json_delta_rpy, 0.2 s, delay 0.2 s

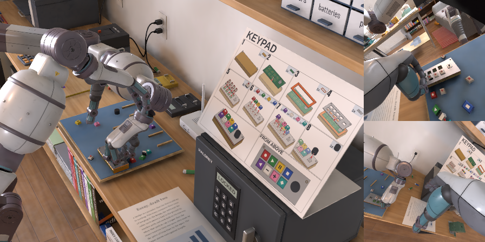R 497 -545 340, 0 0 -100, 100 0 0, 119, tips 21 -14 152, 30 130 154, 6 130 155. L 536 -408 49, -2 1 -100, 97 23 -1, 0, tips 24 -49 132, 28 -68 134, 9 -56 79. Camera 243 -1535 1018, 34 75 -57, 92 -40 1

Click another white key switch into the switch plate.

{"right": {"position": {"x": 0.1, "y": 0.1, "z": 0.0}}, "left": {"position": {"x": 0.0, "y": -0.5, "z": 4.6}, "thumb": {"thumb_x": 0.1, "thumb_y": -1.0, "thumb_z": -0.8}}}
